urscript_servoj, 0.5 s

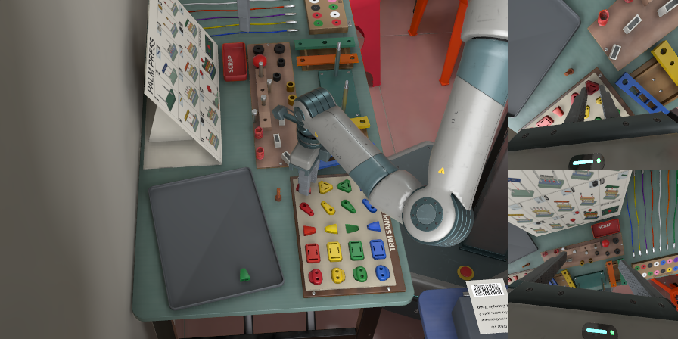R joints 90 4 -100 83 -89 80 -101, 596 85 977, 0 0 -100, 0 -100 0, 128. L joints -3 54 -23 123 46 -90 31, 367 385 755, 1 0 -100, -14 -99 0, 30. Torso joints 783. Camera 170 1288 2029, 21 -57 -80, -95 -32 -2
servoj([1.5726, 0.0686, -1.7415, 1.4559, -1.5504, 1.4014, -1.7553]) # right
rq_move(0) # right
servoj([-0.0539, 0.9390, -0.4029, 2.1426, 0.7956, -1.5768, 0.5391]) # left
rq_move(195) # left
set_torso([0.783])

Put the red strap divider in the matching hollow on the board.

servoj([-0.0534, 0.9281, -0.4121, 2.1225, 0.7825, -1.5642, 0.5297]) # left
rq_move(203) # left
